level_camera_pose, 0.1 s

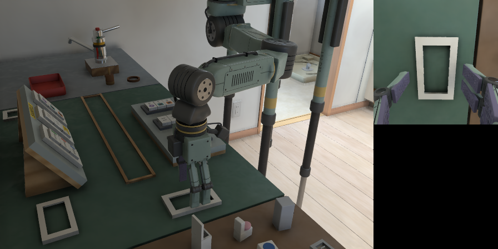R 9 498 643, 0 100 1, 40 0 -92, 83. Base. Camera 540, 0 47 88, 100 0 0
R502625411500600501540500408083 B500500500

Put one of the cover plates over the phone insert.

R502629411500600500540500408083
